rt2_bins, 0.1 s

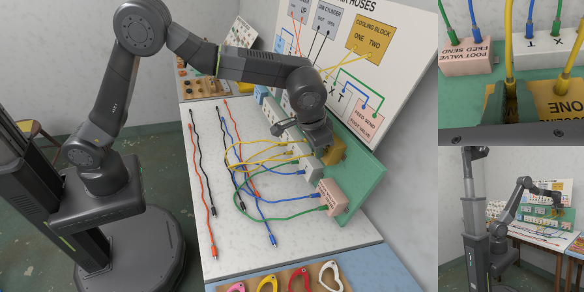R 693 -294 994, 41 -5 -91, 13 99 0, 12. Base. Camera 277 -635 1439, 24 70 -68, 94 -33 0

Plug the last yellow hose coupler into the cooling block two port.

0 128 128 128 128 128 128 197 128 128 128
